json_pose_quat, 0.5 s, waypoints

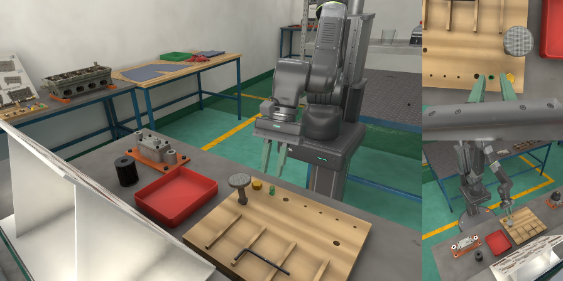R 561 64 87, 39 4 -92, 13 -99 1, 26. Base. Camera 1056 330 465, -65 -60 -46, -65 76 -7
{"arm": {"position": [0.561, 0.064, 0.087], "rotation": [0.009, -0.977, -0.065, -0.203], "gripper": 0.026}, "base": [0.000, 0.000, 0.000]}

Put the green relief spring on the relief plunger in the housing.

{"arm": {"position": [0.561, 0.070, 0.073], "rotation": [0.012, -0.977, -0.070, -0.202]}}
